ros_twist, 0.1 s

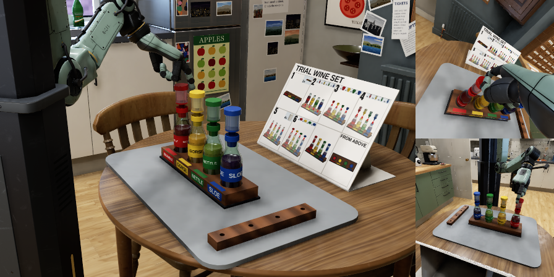R 475 -116 246, 0 0 -100, 41 -91 0, 0, tips 41 93 114, 37 132 145, 7 48 78, -13 45 71. Base. Camera -754 -533 576, 91 22 -35, 23 -97 0

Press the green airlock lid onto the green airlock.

twist: {linear: {x: 0.029, y: -0.084, z: 0.001}, angular: {x: 0.00, y: 0.00, z: 0.00}}
gripper: {position: 0.000}
thumb: {thumb_x: 0.000, thumb_y: 0.000, thumb_z: 0.000}
index: {index_x: 0.000, index_y: 0.000, index_z: 0.000}
middle: {middle_x: 0.000, middle_y: 0.000, middle_z: 0.000}
ring: {ring_x: 0.000, ring_y: 0.000, ring_z: 0.000}
cmd_vel: {linear: {x: 0.000, y: 0.000}, angular: {z: 0.00}}
